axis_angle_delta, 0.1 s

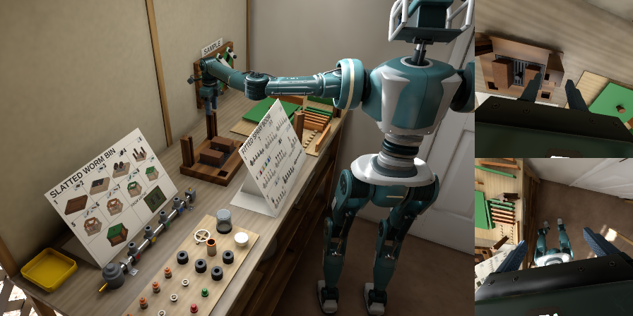R 404 -103 1332, 0 0 -100, 0 -100 0, 110. L 231 741 1044, 0 -1 -100, 94 -34 0, 48. Base. Camera -1196 510 1835, 80 7 -59, 7 -100 -1

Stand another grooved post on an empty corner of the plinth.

left position: 0.7 -2.0 1.5; rotation: -0.10 0.11 -0.99 2.4
base: 0.0 0.0 0.0
